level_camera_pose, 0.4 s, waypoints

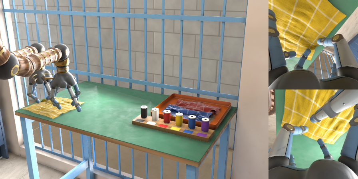R -372 606 1515, 0 100 0, 79 0 61, 55, tips 0 -38 179, 146 0 158, 0 37 179, -146 0 157. L -527 620 1629, 0 100 0, -75 0 -66, 38, tips 0 31 175, 139 0 163, 0 -27 173, -139 0 163. Base. Camera 618, -1 33 94, 100 2 0
R407652629500600500579500561055t500500500i500500500m500500500r500500500 L368655657500600500425500434038t500500500i500500500m500500500r500500500 B500500500

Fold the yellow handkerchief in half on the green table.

Rt500501500i501500500 L369655658500600500425500434055t500505504i507500494m500490506r493500494
